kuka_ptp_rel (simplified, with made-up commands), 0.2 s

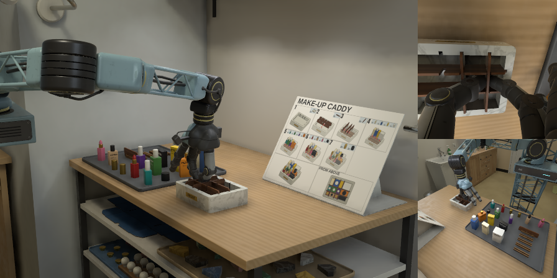R joints 81 83 80 108 -78 75 -71, 602 -289 60, 0 15 -99, -9 99 15, 2, tips 0 -13 176, 30 103 173, 0 12 178, -30 96 176. Torso joints 531. Camera -156 -1680 544, 48 85 -22, 87 -50 -1

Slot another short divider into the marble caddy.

GRIP(2.4)
SET_thumb({thumb_x 0.0, thumb_y -1.4, thumb_z -0.5})
SET_middle({middle_x 0.0, middle_y 1.0, middle_z -0.4})
